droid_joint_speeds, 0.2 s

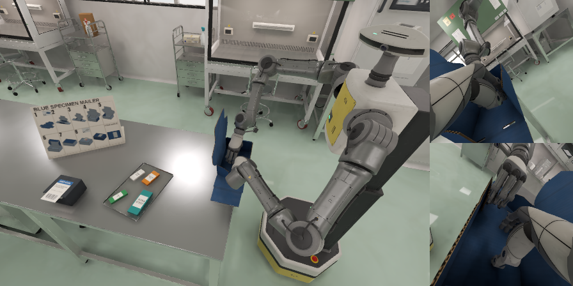R joints 81 35 -123 98 12 -5 69, 537 9 18, 0 0 -100, 17 99 0, 69, tips 12 8 134, 25 94 136, 7 93 135, -11 94 131. L joints 19 47 -39 114 96 -49 -56, 477 102 41, 2 -44 -90, -3 90 -44, 0, tips 19 -53 131, 26 -58 136, 5 -45 130, -11 -55 131. Torso joints 783. Base. Camera 427 874 894, 20 -72 -66, -96 -29 3

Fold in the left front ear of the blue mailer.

[0.00, 0.00, 0.00, 0.00, 0.00, 0.00, 0.00, 0.34, 0.000, 0.000, 0.000, -0.001, -0.005, -0.002, 0.000, 0.007, 0.003, 0.000, 0.000, 0.000, -0.01, 0.00, 0.00, 0.00, 0.00, 0.00, -0.01, 1.00, 0.005, -0.023, -0.026, -0.004, 0.017, -0.012, 0.001, 0.009, -0.010, 0.000, 0.000, 0.000, 0.000, 0.000, 0.000, 0.00]
